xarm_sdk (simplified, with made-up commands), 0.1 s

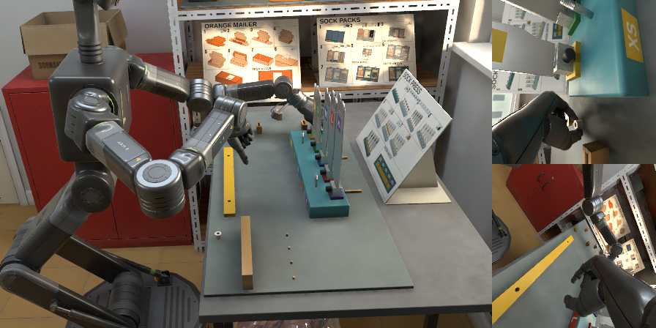R 418 -130 145, 32 4 -95, -11 99 1, 14, tips 15 27 124, 15 67 125, 6 43 74, -10 40 66, -21 39 59. L 742 268 24, 43 38 -82, -66 75 0, 5, tips 15 -32 124, 16 -60 125, 7 -44 70, -10 -40 61, -21 -40 55. Base. Camera 332 -1367 807, 7 87 -48, 99 -10 -4
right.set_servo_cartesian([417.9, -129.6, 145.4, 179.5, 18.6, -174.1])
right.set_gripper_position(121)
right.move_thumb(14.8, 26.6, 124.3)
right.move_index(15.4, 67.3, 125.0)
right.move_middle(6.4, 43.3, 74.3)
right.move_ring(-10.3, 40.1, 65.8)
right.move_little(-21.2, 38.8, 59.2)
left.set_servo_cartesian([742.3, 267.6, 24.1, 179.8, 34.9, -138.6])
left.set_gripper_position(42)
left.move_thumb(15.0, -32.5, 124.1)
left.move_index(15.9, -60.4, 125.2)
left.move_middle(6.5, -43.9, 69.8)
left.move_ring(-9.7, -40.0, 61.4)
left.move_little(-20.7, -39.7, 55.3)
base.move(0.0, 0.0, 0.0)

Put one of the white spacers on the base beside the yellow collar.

right.set_servo_cartesian([418.0, -129.6, 145.3, 179.5, 18.6, -174.1])
right.set_gripper_position(116)
right.move_thumb(14.6, 26.7, 124.3)
right.move_index(15.4, 66.4, 124.9)
right.move_middle(6.2, 43.4, 74.2)
right.move_ring(-10.4, 40.1, 65.8)
right.move_little(-20.9, 39.0, 59.2)
left.set_servo_cartesian([742.3, 267.8, 23.8, 179.8, 34.9, -138.6])
left.set_gripper_position(0)
left.move_thumb(16.0, -36.8, 123.0)
left.move_index(16.6, -56.0, 124.1)
left.move_middle(6.5, -43.9, 66.8)
left.move_ring(-9.7, -41.0, 59.9)
left.move_little(-20.7, -40.4, 53.8)
base.move(0.1, 0.0, 0.0)
